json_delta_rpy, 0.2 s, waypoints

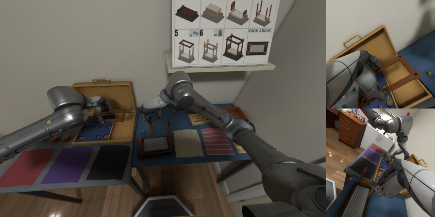R 460 32 213, -8 7 -99, 9 99 6, 4, tips 17 39 134, 25 59 136, 7 60 135, -11 46 61. L 561 277 182, 0 -11 -99, -100 1 0, 82, tips 10 0 134, 25 -98 136, 6 -99 135, -12 -98 131. Base. Head -4 45. Camera 136 -4 632, 70 -5 -71, -7 -100 0

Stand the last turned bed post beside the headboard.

{"right": {"position": {"x": 16.6, "y": 34.2, "z": -15.9}, "rotation": {"roll": 0.4, "pitch": -0.4, "yaw": -0.2}, "grip": 0.00, "thumb": {"thumb_x": -1.0, "thumb_y": 7.0, "thumb_z": -2.1}, "index": {"index_x": -0.8, "index_y": -3.6, "index_z": -1.6}, "middle": {"middle_x": -0.3, "middle_y": -3.8, "middle_z": -1.3}, "ring": {"ring_x": 0.0, "ring_y": 0.1, "ring_z": 0.0}}, "left": {"position": {"x": 0.0, "y": 0.0, "z": 0.6}, "rotation": {"roll": 0.1, "pitch": 0.0, "yaw": 0.0}, "grip": 0.64, "thumb": {"thumb_x": -0.9, "thumb_y": -12.6, "thumb_z": 0.8}, "index": {"index_x": -0.1, "index_y": 7.0, "index_z": 0.0}, "middle": {"middle_x": -0.2, "middle_y": 1.9, "middle_z": 0.0}, "ring": {"ring_x": -0.2, "ring_y": 2.5, "ring_z": 0.1}}, "base": {"forward": -0.1, "left": 0.0, "turn_left": 0.0}}
